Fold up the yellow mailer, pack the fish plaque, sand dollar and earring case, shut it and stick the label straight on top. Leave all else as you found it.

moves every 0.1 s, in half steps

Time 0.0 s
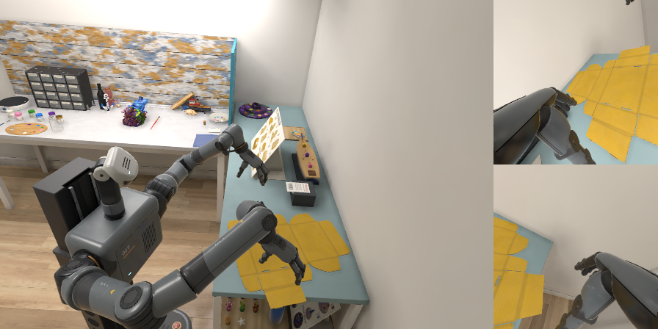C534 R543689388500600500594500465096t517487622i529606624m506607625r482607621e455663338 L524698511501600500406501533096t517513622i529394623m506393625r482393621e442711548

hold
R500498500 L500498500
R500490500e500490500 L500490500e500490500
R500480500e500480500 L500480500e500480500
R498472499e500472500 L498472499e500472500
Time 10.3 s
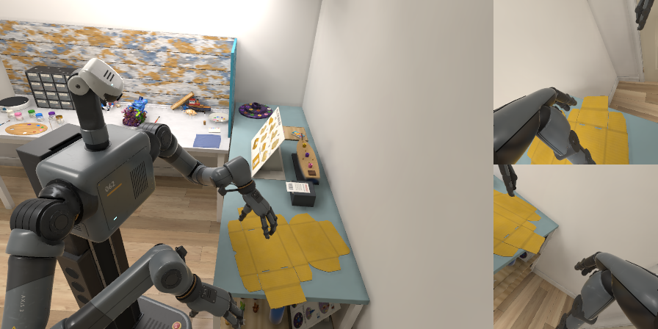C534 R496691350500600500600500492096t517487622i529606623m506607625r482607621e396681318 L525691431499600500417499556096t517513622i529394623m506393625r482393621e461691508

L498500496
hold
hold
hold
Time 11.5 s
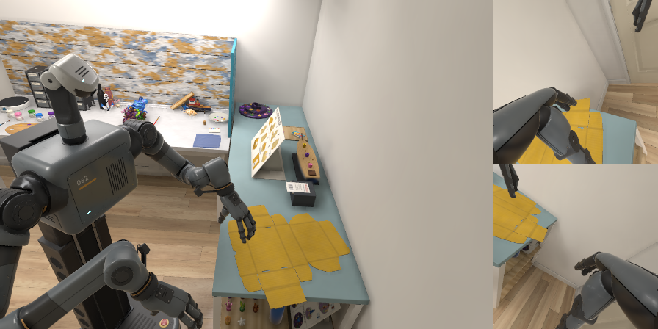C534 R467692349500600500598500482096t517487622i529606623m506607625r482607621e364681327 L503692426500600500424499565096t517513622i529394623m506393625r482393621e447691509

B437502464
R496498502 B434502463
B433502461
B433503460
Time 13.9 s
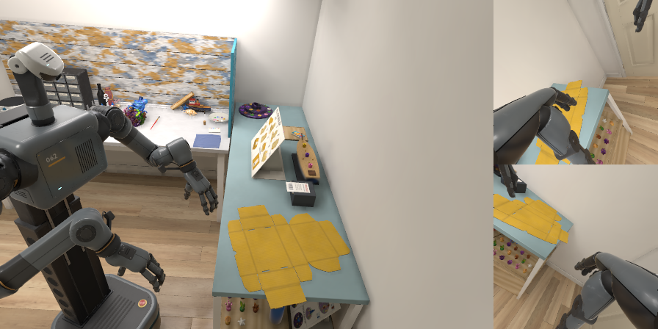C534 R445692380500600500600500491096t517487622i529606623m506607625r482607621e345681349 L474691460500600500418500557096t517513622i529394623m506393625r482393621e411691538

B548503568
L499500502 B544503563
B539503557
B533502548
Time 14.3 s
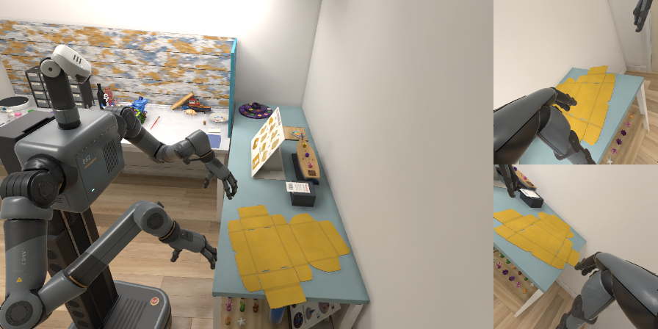C534 R479692397500600500599500511096t517487622i529606623m506607625r482607621e387681346 L491692481500600500408499539096t517513622i529394623m506393625r482393621e413691545

B525501536
R494498498 B517501524
L493496496 B509501514
R493496496501500498500 L494496495
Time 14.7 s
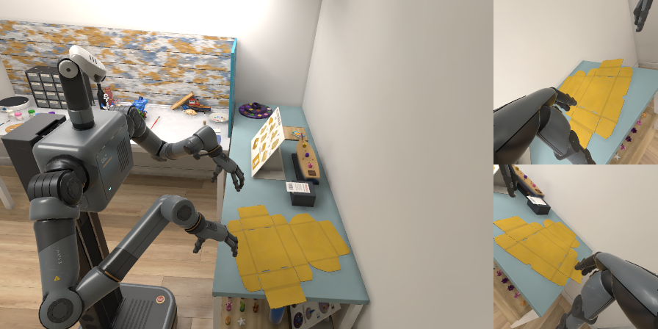C534 R491692406500600499598501519096t517487622i529606623m506607625r482607621e404681348 L497692491499600500405499532096t517513622i529394623m506393625r482393621e414691547

hold
L497498500500502500500
hold
L503502503500500500500
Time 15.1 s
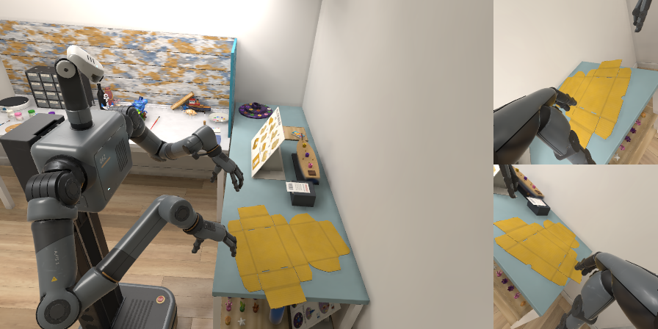C534 R490691405500600500598500519096t517487622i529606623m506607625r482607621e403681347 L496691490500600500406500533096t517513622i529394623m506393625r482393621e414691547

hold
hold
R498500499
hold
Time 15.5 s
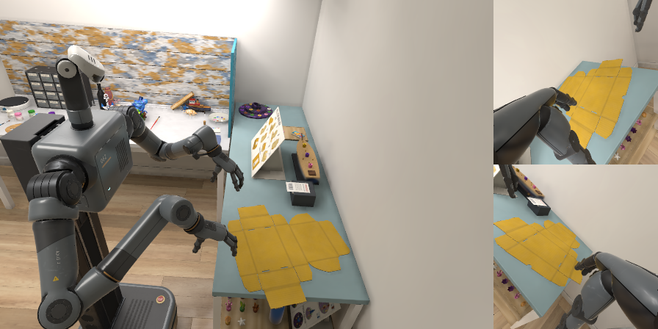C534 R491691406500600500598500519096t517487622i529606623m506607625r482607621e404681348 L496691491500600500405500532096t517513622i529394623m506393625r482393621e414691547

L500500500
R524508500 L517512507500492500500 B500500500
R567524500500500503500 L548530515500478503500
R598536501 L571544522499470504500
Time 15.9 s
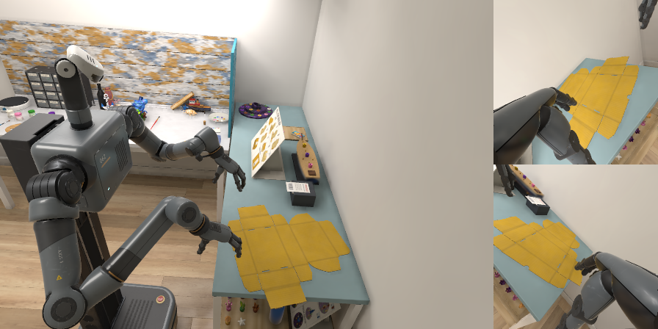C534 R494693406500600500598500520096t517487622i529606623m506607625r482607621e408681349 L499693492500600500404499528096t517513622i529394623m506393625r482393621e415691546

R609540500500500503500 L578550526499468504500
R608540501499502502500 L577552528500466503500
R603538500499502502500 L574548525500466503500
R602538499499500502500 L573546526500468503500
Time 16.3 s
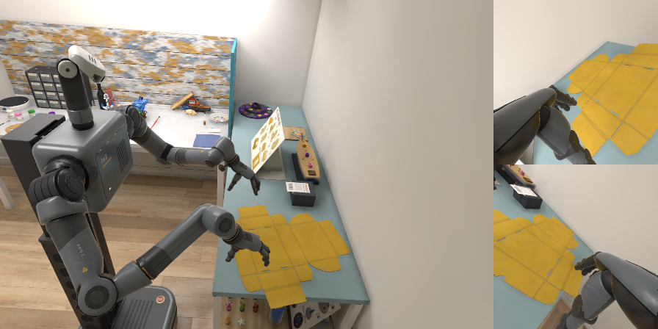C534 R520703405496600499598504519096t517487622i529606623m506607625r482607621e424679357 L517705498495600499400495500096t517513622i529394623m506393625r482393621e423691541

R603538500500500500500 L573546526502468501500
R606538500500500500500 L571554525502468501500
R606540500499500502500 L567564521500470503500
R603542500 L549574517500478500500
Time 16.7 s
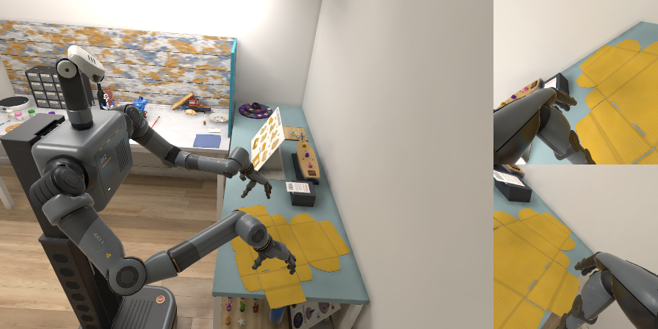C534 R543711405493600499598507519096t517487622i529606623m506607625r482607621e439673368 L533717503492600498403492477096t517513622i529394623m506393625r482393621e432689534

R597548502500502500500 L523582510501488498500
R574562501e556456573 L505570504
R540584500e534478562 L499538502
R515580498
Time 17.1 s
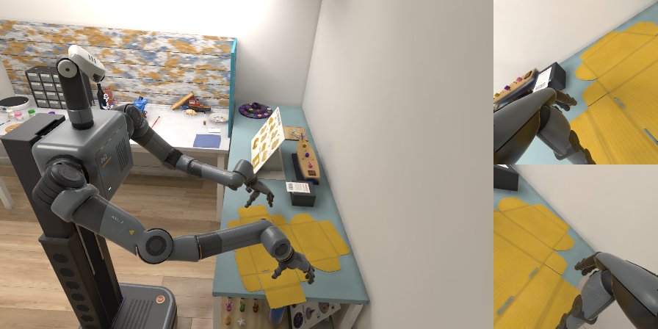C534 R559725405492600499598508518096t517487622i529606623m506607625r482607621e452665385 L536731504493600498404492472096t517513622i529394623m506393625r482393621e431690531

R504544498500500497500
hold
R500500500
hold
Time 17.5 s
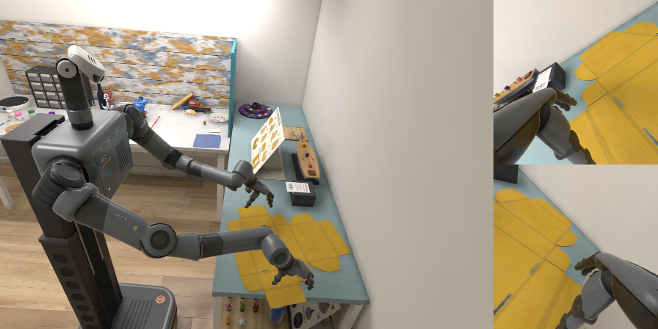C534 R560731405493600499598507518096t517487622i529606623m506607625r482607621e452665388 L536731504493600498404493472096t517513622i529394623m506393625r482393621e431691531

R502506501 L500504500
R503520500 L503516500
R504530498 L507528498
R500540506500498503500e519472546 L508530499
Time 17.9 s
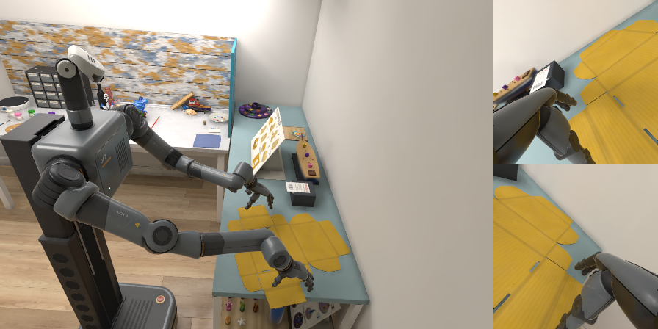C534 R560735404493600499598507518096t517487622i529606623m506607625r482607621e453664392 L537734504493600498404493472096t517513622i529394623m506393625r482393621e431691530

R497536503500500503500e517472539 L503528500
R492520491498504499500e490512481 L492524501498506499500
R478512492500506497500e469546435 L477520501500512500500
R460506491500508497500e453554414 L460510500500518500500
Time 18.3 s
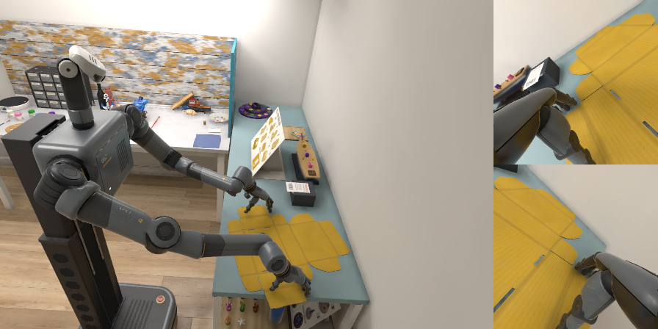C534 R558741405492600499598508516096t517487622i529606623m506608624r482607621e452665390 L535740504493600499403492476096t517513622i529394623m506393625r482393621e429692531

R446502492500510500500 L449502498500526500500
R439500494500512500500 L445500502500528500500
R437500496500512500500 L448498505499528502500e456500544
R439500497502510501500 L472474502499518502500e481494534
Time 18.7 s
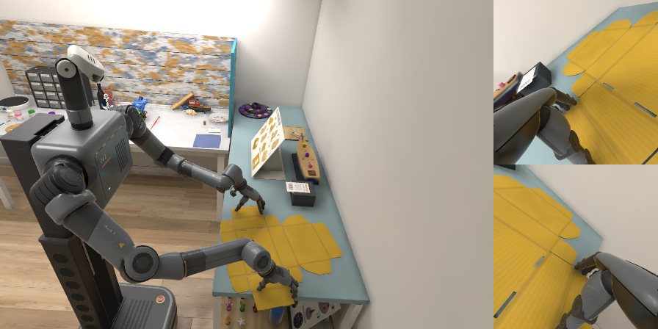C534 R547741403493600499599507509096t517487622i529606623m506608624r482607621e440675373 L525740504493600500400493494096t517513622i529394623m506392624r482393621e419693539

R439500497502510501500 L498450499
R440500495500512503500m500499500 L510458498
R439502494500512503500m500498500
R440502495500510500500 L502498501500500500500
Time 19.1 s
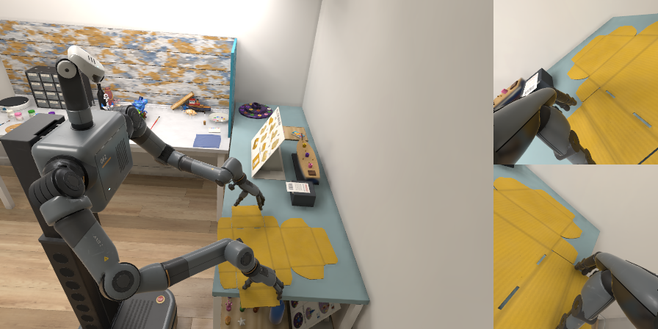C534 R534741403493600500600507501096t517487622i529606623m506608624r482607621e430680365 L524733504493600500400493499096t517513622i529394623m506393625r482393621e421692541

R440502495499510502500m500498501
R439500497500512503500
R443498495500512503500
R470476495
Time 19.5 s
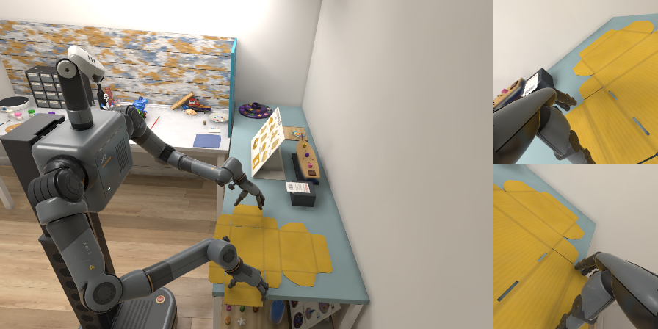C534 R519741402493600501599507491096t517487622i529606623m506607625r482607621e419684359 L524733505493600500400493499096t517513622i529394623m506393625r482393621e421692542

R500452497e506484484
R509458502m500501500e514482491
R504484501
R500498500500500500500
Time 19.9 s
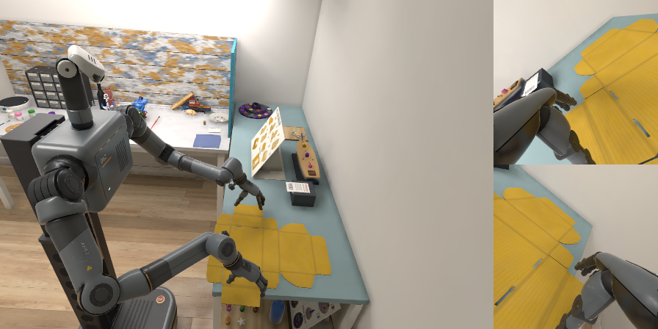C534 R519733402492600501599508491096t517487622i529606623m506607625r482607621e420681357 L524733505493600500400493499096t517513622i529394623m506393625r482393621e421692542

hold
hold
hold
R485480511500486494500 L507498458498508499500t500496501i500505501m500505500r500505500
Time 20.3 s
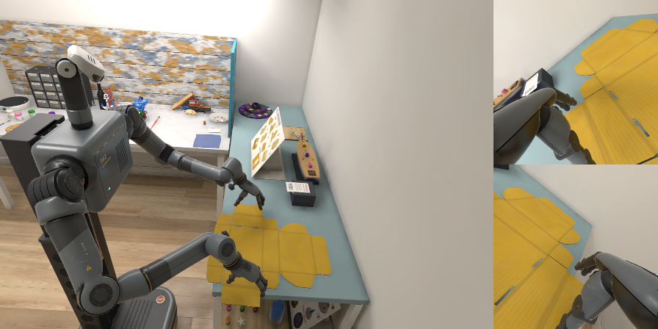C534 R519734402493600501599507491096t517487622i529606623m506607625r482607621e420682357 L524733504493600500400493499096t517513622i529394623m506393625r482393621e420692542

R467462519501472490500 L513498418500514497500t500490501i499510501m500511500r501511500
R453466514501466490500 L513496403501516496500t500490501i499512501m500512500r501512500
R447482509502464491500 L512496401498516496500t500488500i499511500m500512500r501512500
R440500508504464493500 L513496403498516496500t500493501i500503500m500501500r501506500
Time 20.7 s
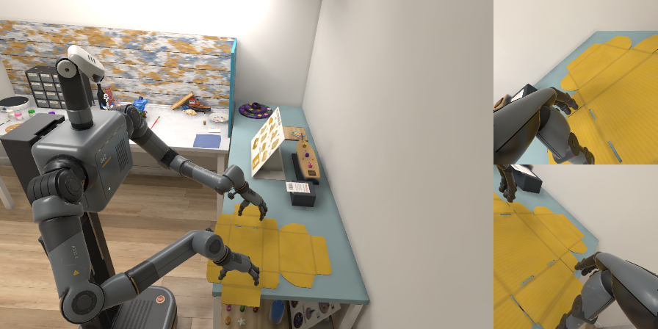C534 R510727405500600500599500515096t517487622i529606623m506607625r482607621e412679349 L527732485495600500401495511077t517501623i528408625m506406625r483407621e427692533

R435512507504464495500 L515496407498516496500t500481501i499509501m500505500r500504500
R434518506503464497500 L514496408498516496500t500498500i500501500m500501500
R434518503503464497500 L514496406500516494500t500487499i500507500m500505500
R432518502503464497500 L514498406500516494500t500506499i500498499m500502500
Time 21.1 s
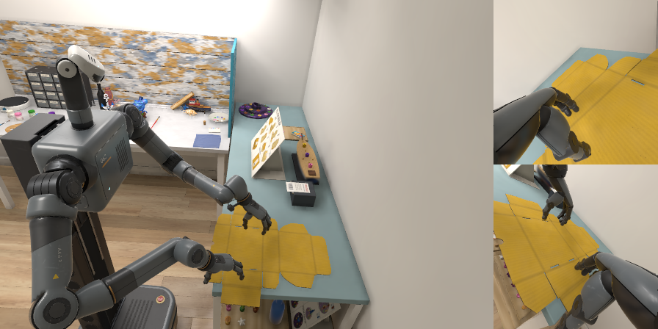C534 R496730407504600502591496541096t517487622i529606623m506607625r482607621e401674341 L530732464498600500403498523062t517489624i527413625m506410625r484411621e434691523

R432520502503464497500 L511498411498516496500
R432522502503464497500 L506498447i500497500
R431522500504464498500 L503498484
R429522496504464498500e484440467
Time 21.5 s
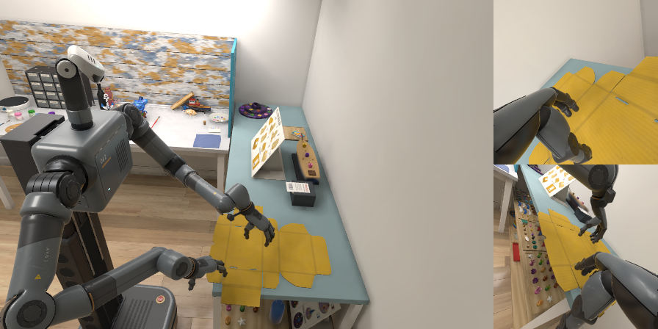C534 R481735407505600506576492565096t517487622i529606623m506607625r482607621e394665334 L531731452500600500405500530067t517495623i527411625m506411625r484411621e438690516

R429522493504464495500e491434471
R427524486503464497500
R432526480503466497500
R459516486503480500500
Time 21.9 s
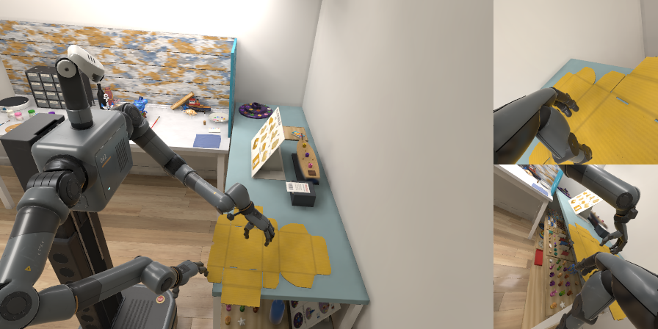C534 R465740405507599509555488583096t517487622i529606623m506607625r482607621e393651329 L531731452500600500404500530067t517495623i527411625m506411625r484411621e438690516

R487506494 L500500500
hold
hold
Rt512505502i501508497m500493500r500495500
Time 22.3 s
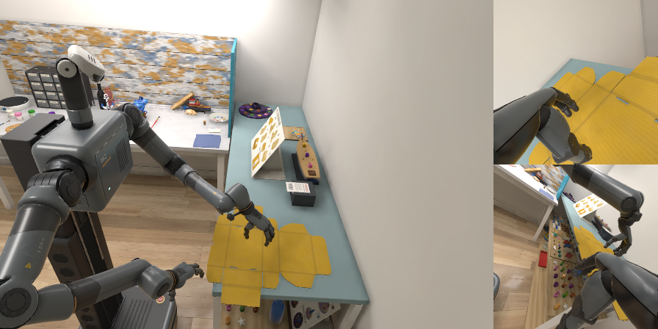C534 R464741404506599510553488584096t517487622i529606623m506607625r482607621e393648328 L531731452500600500404500530067t517495623i527411625m506411625r484411621e438690516

Rt518513501i501507497m500484501r501486503
Rt519524502i501506497m500484501r501484503
Rt514536502i501506497m500487501r501484502
Rt508540498i501506496m500484498r501484500
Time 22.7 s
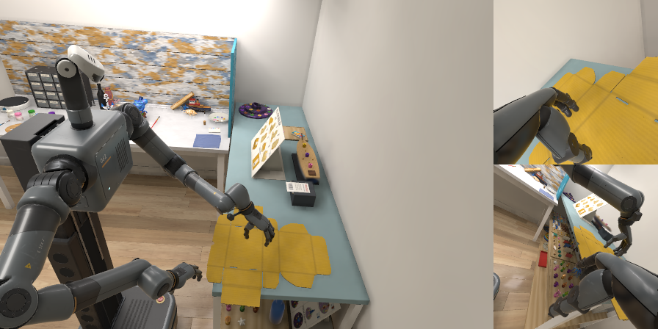C534 R464741404506599510553488584072t539512626i530612621m506589626r484589624e393648328 L531731452500600500404500530067t517495623i527411625m506411625r484411621e438690516

Rt503539492m500485498r501484499
Rt500535488i501506497m500485497r501485498
Rt499525488i501506497m500485496r501485497
Rt498517488i501506496m500486495r501485496
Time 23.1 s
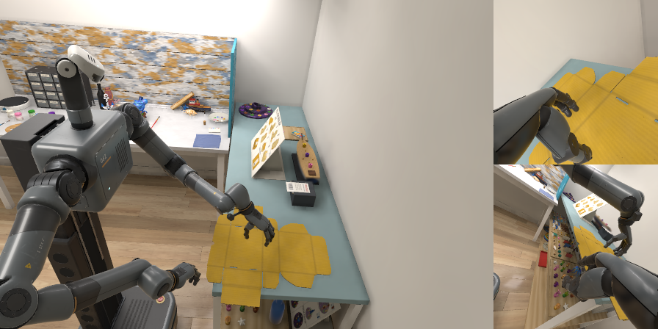C534 R464741404506599510553488584024t541554617i530617619m506572623r485572622e393648328 L531731452500600500404500530067t517495623i527411625m506411625r484411621e438690516

Rt498512489i501506496m500486494r501486495
Rt498508491i501506496m500487493r501486494
Rm500488492r501487493
R500504503i501506496m500488492r501487493 L501504498500502500500
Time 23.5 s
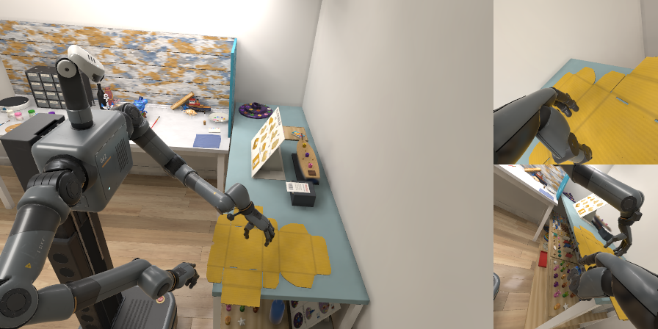C534 R464741404506599510553488584000t539570603i531622615m506551614r487550614e393648328 L531731452500600500404500530067t517495623i527411625m506411625r484411621e438690516

R501532511504504495500i501506496m500489491r501488492 L514528496498506499500
R504564520509508492500i501506496m500490491r501489491 L524552494500508497500
R506578524512510492500i501506496m500491490r501490490 L517554496
R509576524509512492500i501505495m500492489r501491490 L507540498498502499500
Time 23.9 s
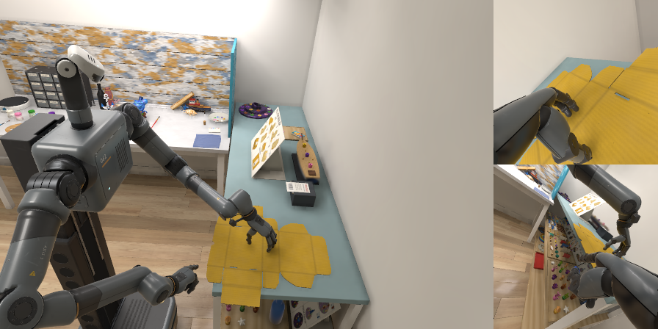C534 R465752408510598515557481580000t539570602i532629611m506538602r488535603e390661332 L535740451501600500406501534067t517495623i527411625m506411625r484411621e439689513

R513556527508512494500i501505495m500493489r501491489 L500522500
R519536530504510495500i501507493m500493489r500492489
R527516529503506497500t500501500i501509491m500495490r500494489
R530504526501506498500i501509491m500498492r500497492
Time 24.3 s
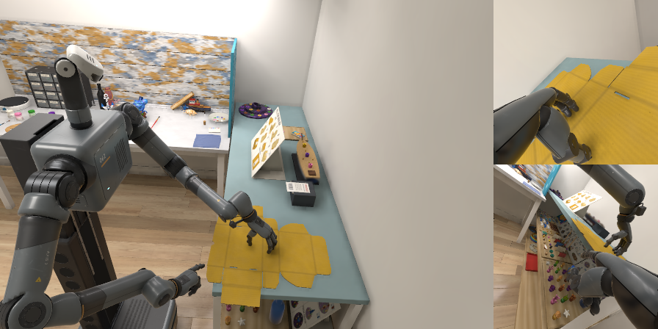C534 R468761415515597519561476575000t539570603i533637602m506529587r489525589e388675340 L535741451502600499406502534066t517494623i527411625m506411624r484411621e439689513

R529496525500506500500t500501499m500500494r500499494 L499516502502500501500
R524492524499504502500m500501495r500500495 Lt500501501m500499501
R517470517497506500500m500501495r500500495 Lm500498501
R509446508497508500500i500502497m500502496r500501495
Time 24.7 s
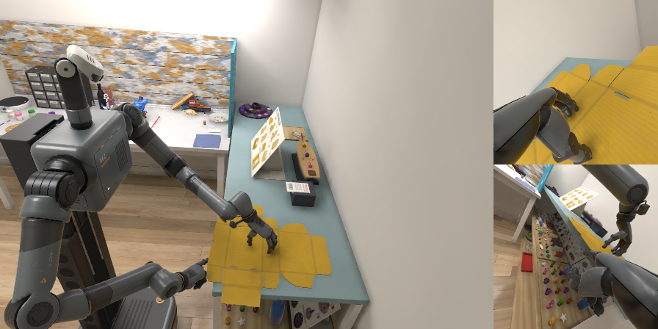C534 R473758419515597517564477573000t539571602i533642598m506529579r489524581e387680345 L535741450502600500406502534067t517495624i527411625m506412624r484411621e439689513

R510434504499512502500i501504494m500502496r500501496 L497516503m500498501
R517432505499516502500i501504494m500502496r500502496
R532436506496518505500i501504494m500502496r500502496 Lt501495500i500503500m500503500
R544444504493516508500i501505492m500502496r500502496 Lt501487500i500507500m500505499
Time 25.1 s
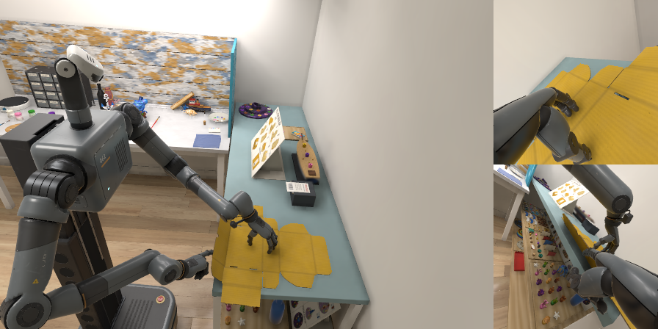C534 R476745420514598512573481566000t539571602i533641597m506532574r488526575e383682346 L535740450501600500406501534067t516495624i527412625m506410625r484411621e440688513

R555454503490514515500i501507491m500502496r500502496 Lt502480499i499510500m500507499
R562464502483512522500i501505494m500503496r500502496 Lt501487499i500506500m500503499
R564478500479508527500i500500501m500503497r500502496 Lt501499500i500501500m500500501
R558490498480504525500i499496505m500503497r500502496 Lt500508501i500497500m500498500
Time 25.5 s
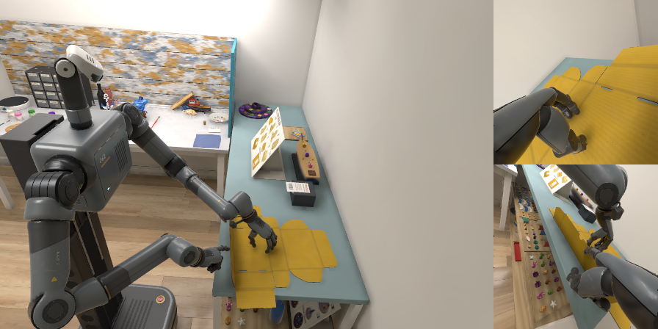C534 R486738419503600502579497562002t539571602i533644594m506535569r488528570e399684349 L535741450501600500406501534043t517477623i527420625m506416624r484411621e439689513

R537496498488504516500i499496506m500503497r500502496 Lt500511501i500496500m500497500
R517500496i499496506m500503497r500503497 Lt500513501i501495500
Ri500498503m500503498r500503497 Lt499514501
R503502497499502502500i500503497r500503497 Lt499514501i500497500m500498501
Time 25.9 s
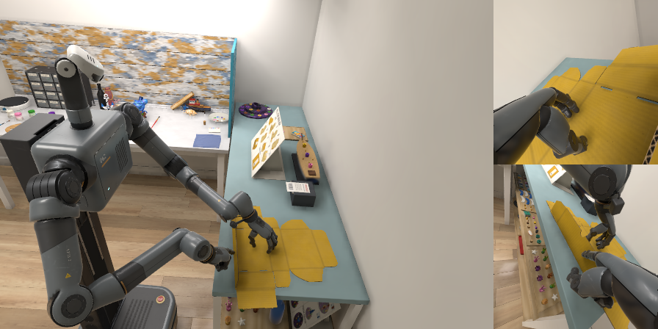C534 R491737419493600495579508561001t539571602i533638602m506540565r488532565e406683351 L536741450502600499406502534049t518480623i527415625m506413624r484411621e439689513

R504502498i501505494r500503497
Ri501505495r500503497 Lt500512500m500499500
Ri501505494r500503497 Li500499500
hold
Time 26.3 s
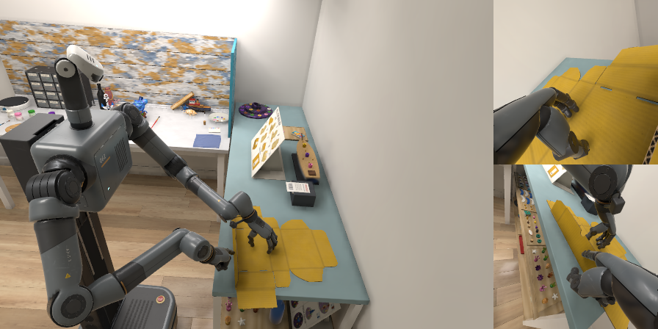C534 R491737419493600495579509561002t539571602i533639601m506541565r487536561e406683351 L535741450502600499406502534056t517485623i527413625m506413624r484411621e439689513

Ri501504494
Lt499508501
R511502496501496498500i501504494r500501500
R522502487507486492500i501508490
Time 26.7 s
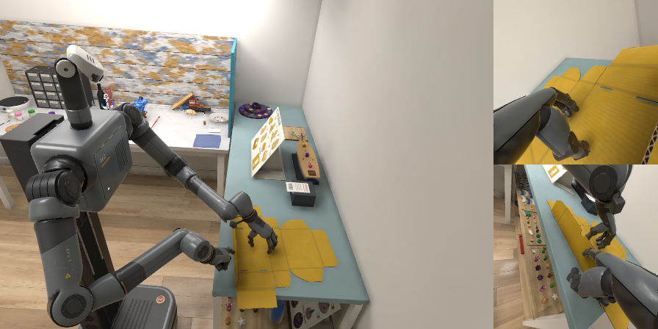C534 R491738418493600495578508562002t539571602i533640599m506541565r487537560e406682350 L535740450502600499406502534058t517487624i527413625m506412624r484411621e440689513

R533500481509482489500i501509490 Lt500507500i500501500m500501500r500502500
R540496482507486492500i501507492 Lt500511500i500499500m500499501r500501500
R542496489500490500500i501504495 Lt500512499m500499500
R542500494491496508500i500500499 Lt499513499r500499500
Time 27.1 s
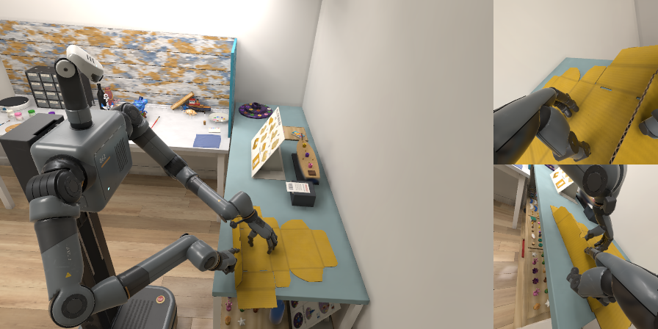C534 R498737415498600498570503572006t539571602i534646592m506541565r487538560e410679348 L535741450502600500406502534063t517492624i527412625m506412624r484412621e440689513

R535502499489500509500i500497504 Lt499510499m500499500
R521502500495502506500i499492509
Ri499491510 Lm500499501
Ri499490510
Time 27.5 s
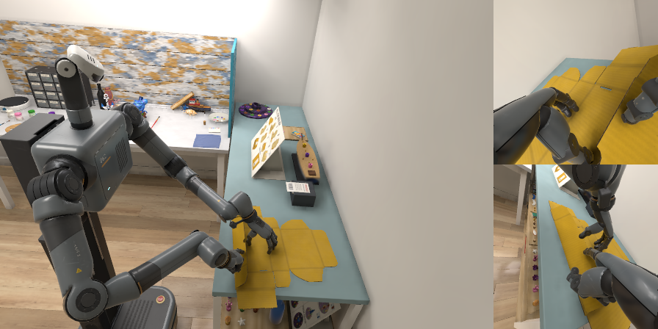C534 R503737415494600494569508572003t539571602i533642597m506541565r487538560e416678351 L535741450502600499406502534071t517499623i527412625m506412624r484411621e439689513

Ri499493508 Lt500502500
R494504489501500498500i500497504 Lt500500501m500499501
R474500472509494492500i500501500 Lt500499500
R458502460513488488500i501506493 L493498505t500498500e501500511
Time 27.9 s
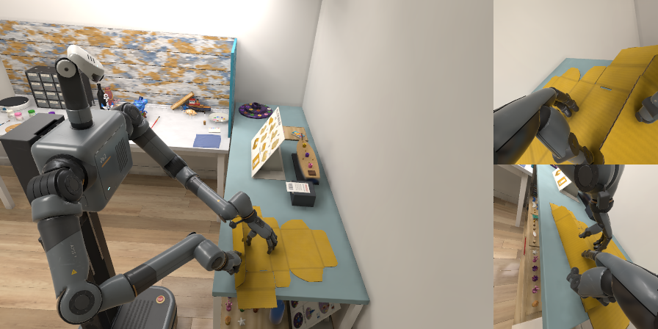C534 R501737414496600496568505573001t539571602i533638602m506541565r487538560e411677348 L535741450502600499406502534072t517500623i527412625m506412624r484411621e439689513

R448508457513488488500i501507491 L486460504t500497500
R448500462509492492500i501504494 L480426501500492503500t500497500
R455472466505500497500i500503495 L470416503500480503500t500497500m500501500
R467446468504508498500i500500501 L459426501502472501500
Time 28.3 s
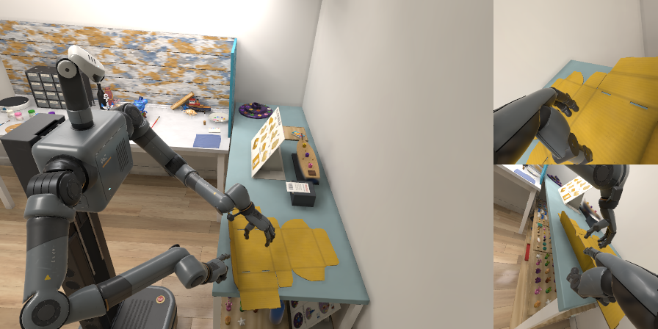C534 R490735405505600505563493577005t539571602i534644594m506541565r487538560e398671338 L531728451501600500404501527069t517497623i527412625m506410625r484411621e438690516

R477432472500514500500i500499502 L453438499500470500500
R487440481499514502500 L443456498501474496500
R497470492i500498502 L425478498501484490500
R500494500499502502500 L410498496499494486500e434532530
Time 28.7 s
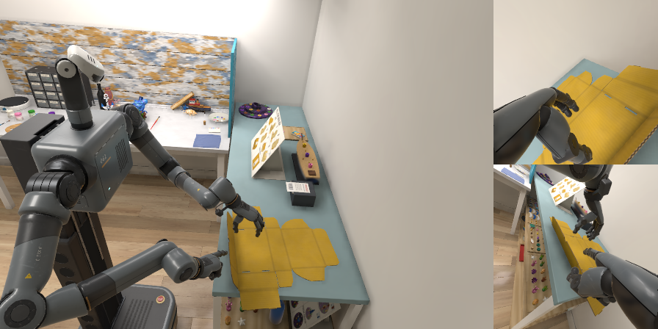C534 R486723400505600505570493571004t539571602i533643596m506541565r487538560e393665334 L518719450505600499401505510068t517496623i527412625m506411625r484411621e430695517

R499500502 L405510496499502483500
L423512497499504486500
L459508498501502493500
hold
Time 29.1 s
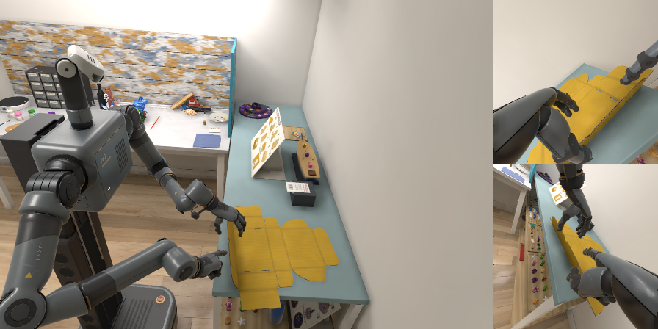C534 R486723401505600504570494571004t539571602i533642597m506541565r487538560e393665334 L503720450515599498402515511068t517496623i527412625m506411625r484411621e417699523

hold
hold
hold
hold
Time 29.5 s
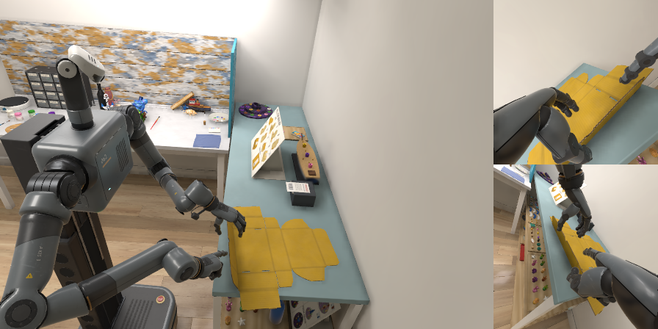C534 R486723400505600504570494571004t539571602i533642597m506541565r487538560e393665334 L503721450515599499402515511068t517496623i527412625m506411625r484411621e417699523

hold
R500498500
hold
R500500500
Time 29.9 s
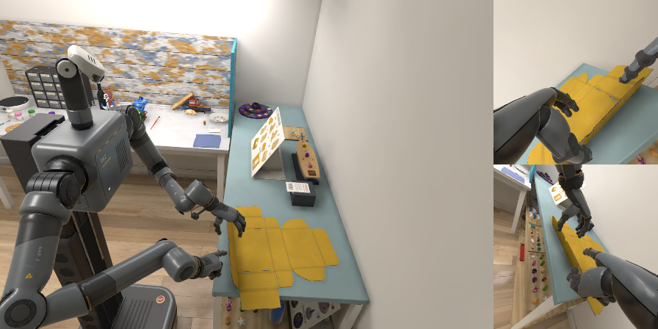C534 R486723400505600504570494571004t539571602i533642597m506541565r487538560e393665334 L503720450515599499402515511068t517496623i527412625m506411625r484411621e417699523

hold
hold
hold
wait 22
L503524497t500496501i500502500m500503500r500503500
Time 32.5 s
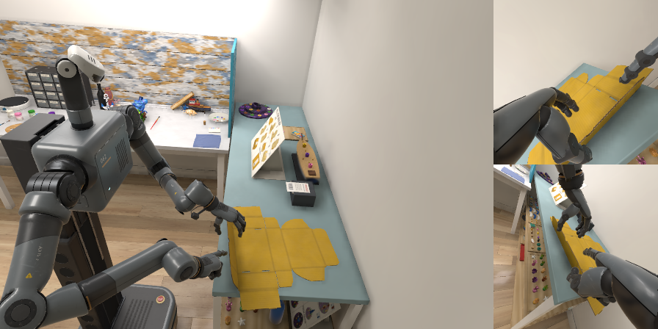C534 R486723400505600504570494571004t539571602i533642597m506541565r487538560e393665334 L503721450515599499402515511068t517496623i527412625m506411625r484411621e417699523

L504550495498498499500t500494501i500504500m500505500r500505500
L504560495500496497500t500495500m500505500
L504554495500496497500i500504500m500505500r500505500
L503534497t500498500i500504500m500505500r500505500
